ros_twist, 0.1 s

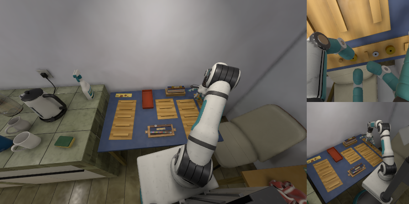R 549 -395 103, -5 4 -100, 17 -98 -5, 30, tips 0 -23 132, 112 -37 130, 14 18 133, -13 19 132, -111 -36 131. Base. Camera 17 166 844, 62 -16 -77, -24 -97 0

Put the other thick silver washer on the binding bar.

twist: {linear: {x: 0.062, y: -0.179, z: -0.119}, angular: {x: -0.11, y: -0.06, z: -0.61}}
gripper: {position: 0.030}
thumb: {thumb_x: 0.000, thumb_y: 0.000, thumb_z: 0.000}
index: {index_x: 0.000, index_y: 0.000, index_z: 0.000}
middle: {middle_x: 0.000, middle_y: 0.000, middle_z: 0.000}
ring: {ring_x: 0.000, ring_y: 0.000, ring_z: 0.000}
little: {little_x: 0.000, little_y: 0.000, little_z: 0.000}
cmd_vel: {linear: {x: 0.000, y: 0.000}, angular: {z: 0.00}}
